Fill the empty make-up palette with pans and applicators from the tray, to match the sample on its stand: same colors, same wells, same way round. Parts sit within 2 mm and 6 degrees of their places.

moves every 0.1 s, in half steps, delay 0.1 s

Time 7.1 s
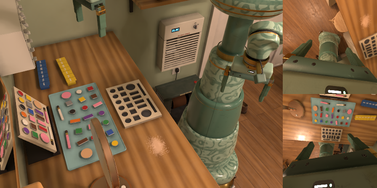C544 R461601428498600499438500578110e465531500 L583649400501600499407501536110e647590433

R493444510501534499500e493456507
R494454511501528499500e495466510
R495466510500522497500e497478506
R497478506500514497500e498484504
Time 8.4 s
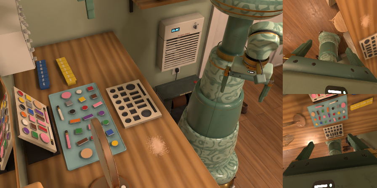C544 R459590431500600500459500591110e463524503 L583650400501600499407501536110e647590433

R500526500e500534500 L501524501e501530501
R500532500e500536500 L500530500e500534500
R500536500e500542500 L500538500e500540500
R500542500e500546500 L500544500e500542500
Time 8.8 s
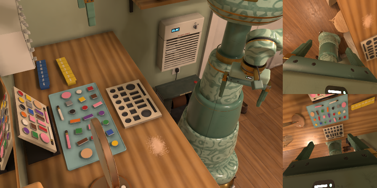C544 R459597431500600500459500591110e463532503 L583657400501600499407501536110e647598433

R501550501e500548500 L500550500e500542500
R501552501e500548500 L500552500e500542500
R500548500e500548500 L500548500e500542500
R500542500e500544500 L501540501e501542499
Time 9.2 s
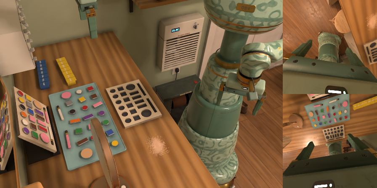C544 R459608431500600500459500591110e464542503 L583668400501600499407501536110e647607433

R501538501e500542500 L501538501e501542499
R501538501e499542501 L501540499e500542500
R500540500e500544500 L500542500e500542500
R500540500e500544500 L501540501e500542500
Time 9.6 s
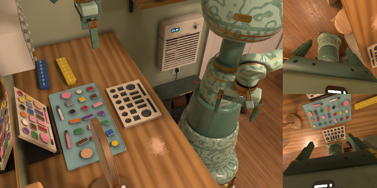C544 R459617431500600500459500591110e463552503 L583676400501600499407501536110e647616433

R501542501e500544500 L500540500e500542500
R500540500e500542500 L500540500e500542500
R500538500e499542499 L500538500e501542499
R500540500e499542499 L501542501e501542499
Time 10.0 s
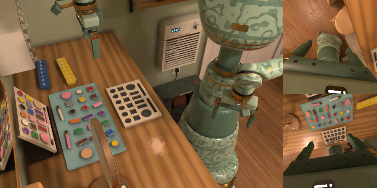C544 R459626431500600500459500591110e463561503 L583685400501600499407501536110e647625433

R501542501e500542500 L501542501e500542500
R501540501e500542500 L501540501e500542500
R501540501e499542499 L500538500e500542500
R501540499e499542499 L500540500e500542497
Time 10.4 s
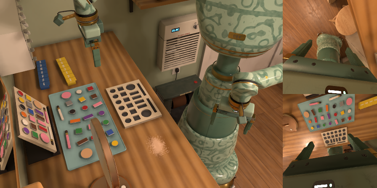C544 R459635431500600500459500591110e463570503 L584694400501600499407501536110e648634433

R501540499e499542499 L500540500e500542497
R500538500e499542499 L501540499e501542499
R501538501e497540500 L501538501e500542500
R501542501e499542499 L501542501e500542500
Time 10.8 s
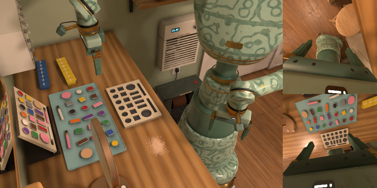C544 R459644431500600500459500591110e463579503 L584703400501600499407501536110e648643432

R500542500e499542499 L500542500e499542499
R500540500e499540499 L500540500e500542497
R500538500e497540500 L500538500e501544499
R501540501e497542500 L501540501e501544499
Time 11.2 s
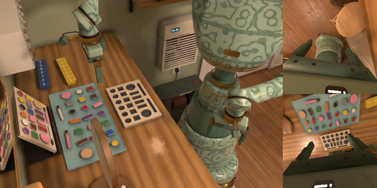C544 R459653431500600500459500591110e462588503 L583712400501600499407501536110e648652432

R501538501e497542500 L501538501e500544500
R500538500e499542499 L500540500e499544499
R500540500e497542497 L500542500e500544497
R501544501e497542497 L500544500e500544497
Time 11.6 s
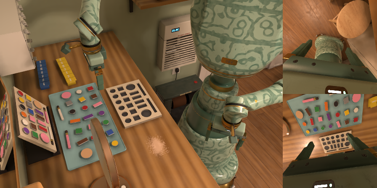C544 R459661431500600500459500591110e462597503 L584721400501600499407501536110e648662432

R501542501e497542500 L500540500e500544497
R500540500e497542500 L501540501e500544497
R500540500e497540497 L501540501e501544499
R500540500e496540498 L500540500e499544499
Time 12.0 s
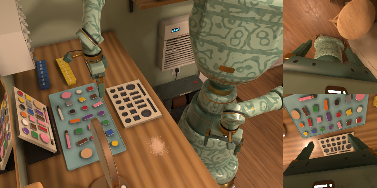C544 R459670431500600500460500591110e461605503 L584730400501600499407501536110e648671431

R500540500e497542500 L500540500e499544499
R501540501e497540500 L500540500e500544497
R501538501e497540500 L500538500e500544497
R500534500e497538500 L500534500e500544497
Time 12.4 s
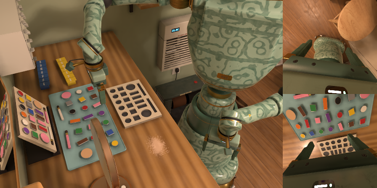C544 R459679431500600500459500591110e461614503 L584738400501600499407501536110e648681431

R500528500e497536500 L500530500e500544500
R500522500e497530500 L500522500e500536500
R501514501e499520501 L500516500e500522500
R501506501 Le500510500
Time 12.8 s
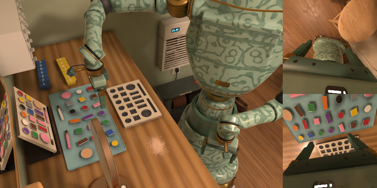C544 R459684431500600500459500591110e460620503 L583743400501600499407501536110e648688431

hold
hold
hold
E493498
E471492
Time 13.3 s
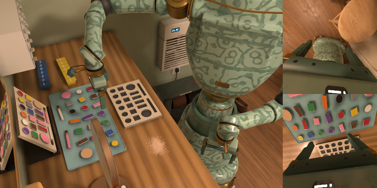C544 R459684431500600500459500591110e460621503 L583743400501600499407501536110e648688431

E439482
E406473
E385467
E381466
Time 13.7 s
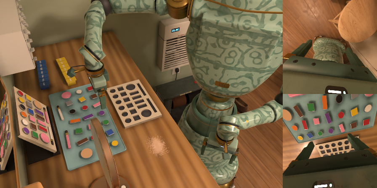C544 R459684431500600500459500591110e460621503 L583744400501600499407501536110e648688431

E396470
L502500501 E427479
hold
hold
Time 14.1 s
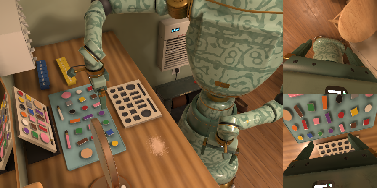C544 R459684431500600500459500591110e460621503 L584744400501600499407501536110e649688431

hold
L500500500
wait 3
R500502502
R502514500
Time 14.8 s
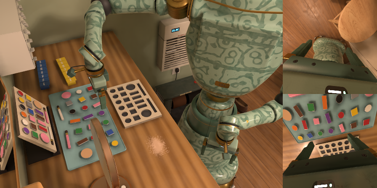C544 R459684431500600500459500591110e460621503 L584744400501600499407501536110e648688431

R502530500e499498492
R502546500500500498500e499498492
R498554504e499500492
R495558508e499500492
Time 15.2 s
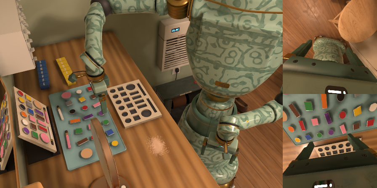C544 R459694431501600500459500591110e460621501 L584744400501600499407501536110e648688431

R495548508500500502500e499498492
R495532506e499496494
R498516504
hold
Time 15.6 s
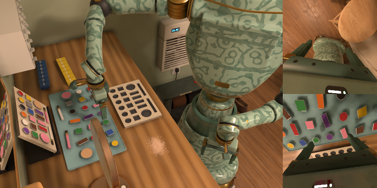C544 R458701432500600501459500591110e460621500 L584744400501600499407501536110e648689431

hold
hold
hold
R504512500500500500460
R508524499500500500460
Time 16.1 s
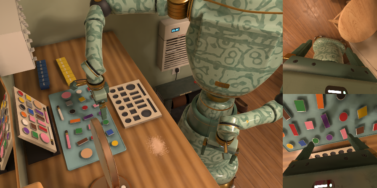C544 R458702432500600500459500591110e460621500 L584744400501600499407501536110e648689431

R506526499500500500460
R502524502500500500460
R502520502498500500465
R502516500
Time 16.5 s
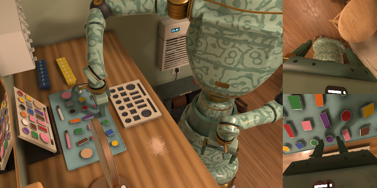C544 R459708432500600500459500591035e460623498 L583744400501600499407501536110e648689431

R500510500
R500504500
hold
R502500500500500500489
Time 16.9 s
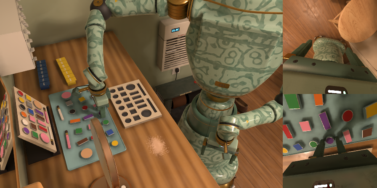C544 R459709432500600500459500591035e460623498 L583744400501600499407501536110e648689431

hold
R500496502500500500497
R500486502
R504474498
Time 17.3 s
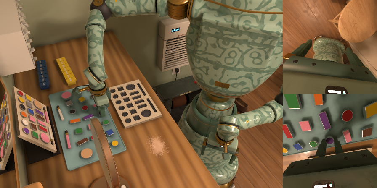C544 R459708432500600500459500591025e460623498 L583744400501600499407501536110e648689431

R521472492
R542476486
R567482476
R585488470
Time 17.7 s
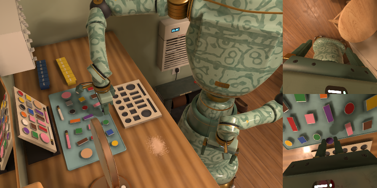C544 R468703429500600500459500591025e460622497 L584744400501600499407501536110e648689431

R587496470
R581502474
R564508480
R546510484500500500500
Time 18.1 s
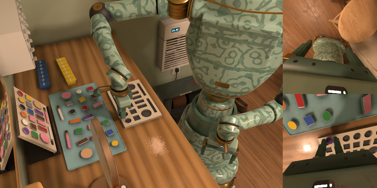C544 R484703424500600500459500591025e460626489 L584744400501600499407501536110e648689431

R525508492
R510504497
hold
R500500500
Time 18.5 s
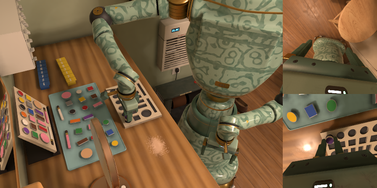C544 R488705422500600500459500591025e460627486 L583744400501600499407501536110e648689431

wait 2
R500506500
R500514500
R500516500
R502512502
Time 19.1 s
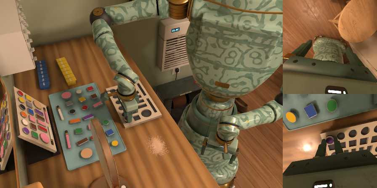C544 R488707422500600500459500591025e461628486 L584744400501600499407501536110e648689431

R502508502
R500508500
R498508500
hold
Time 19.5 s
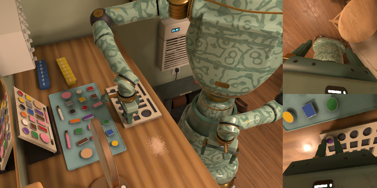C544 R488708422500600500459500591025e461628485 L584744400501600499407501536110e648689431

hold
R500502502
R502500502
R504500502
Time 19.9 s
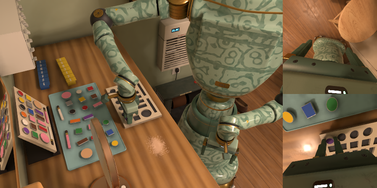C544 R488708422500600500459500591025e461628485 L584744400501600499407501536110e648689431

hold
R504502502
R502504500
R502506500
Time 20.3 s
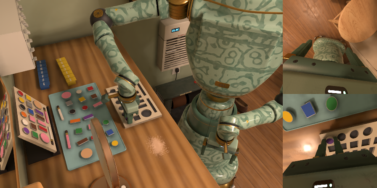C544 R488709423500600500459500591025e461629485 L584744400501600499407501536110e648689431

R500506500
hold
hold
hold
R500500500500500500503
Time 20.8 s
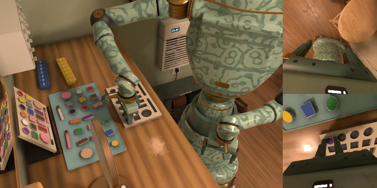C544 R488709422500600500459500591025e461629485 L584744400501600499407501536110e648689431

hold
hold
hold
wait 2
R500488500
